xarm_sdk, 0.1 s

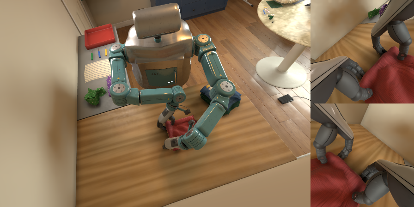R 489 21 19, 10 15 -98, 38 -92 -10, 38, tips 15 20 124, 21 74 125, 4 74 126. L 602 46 19, -16 10 -98, -4 99 11, 38, tips 15 -20 125, 21 -73 125, 4 -73 125. Base. Camera 854 36 818, -55 -9 -83, 1 99 -12
right.set_servo_cartesian([489.3, 21.5, 19.3, -173.9, -8.6, 21.8])
right.set_gripper_position(339)
right.move_thumb(15.2, 20.3, 124.1)
right.move_index(21.1, 73.7, 125.5)
right.move_middle(4.1, 73.6, 125.5)
left.set_servo_cartesian([601.7, 46.4, 19.5, 173.6, -9.1, -176.7])
left.set_gripper_position(339)
left.move_thumb(15.1, -20.0, 124.6)
left.move_index(20.9, -73.1, 125.1)
left.move_middle(4.3, -73.5, 125.1)
base.move(0.0, 0.0, 0.0)

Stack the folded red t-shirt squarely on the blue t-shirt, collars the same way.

right.set_servo_cartesian([489.4, 22.0, 17.5, -173.9, -8.6, 21.9])
right.set_gripper_position(342)
right.move_thumb(15.3, 20.4, 124.1)
right.move_index(21.1, 73.8, 125.4)
right.move_middle(4.2, 73.9, 125.7)
left.set_servo_cartesian([601.9, 46.6, 17.8, 173.6, -9.0, -176.7])
left.set_gripper_position(338)
left.move_thumb(15.2, -20.9, 124.0)
left.move_index(20.8, -73.2, 125.1)
left.move_middle(4.3, -73.1, 125.1)
